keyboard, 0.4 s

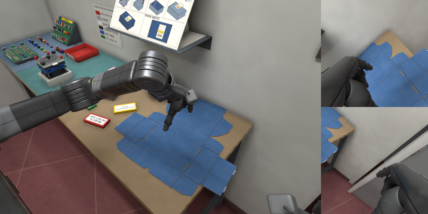R 249 401 116, 0 100 1, 62 0 79, 72, tips 15 -12 123, 16 105 124, 7 43 75, -10 40 66, -21 39 60. L 43 421 448, -7 100 -2, -69 -6 -72, 72, tips 15 12 123, 16 -106 124, 6 -43 75, -10 -40 66, -21 -39 60. Base. Camera 643, -2 64 77, 100 3 0

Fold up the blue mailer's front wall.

R> x1 L> a9 f27 w19 k4 e17 j7
